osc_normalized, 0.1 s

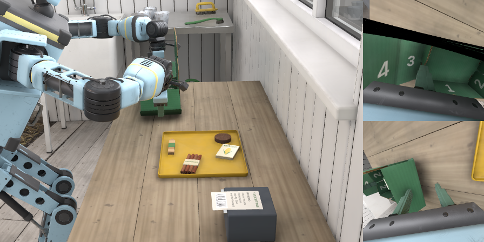R 499 -173 75, 10 53 -84, -16 -82 -54, 58. L 567 155 72, -2 -13 -99, -19 -97 13, 0. Base. Camera 204 -1667 669, 22 89 -40, 97 -25 -3

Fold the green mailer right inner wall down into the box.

[0.018, 0.091, 0.002, 0.000, 0.000, 0.000, -0.05, 0.000, 0.000, 0.000, 0.000, 0.000, 0.000, 1.00, 0.000, 0.000, 0.000]
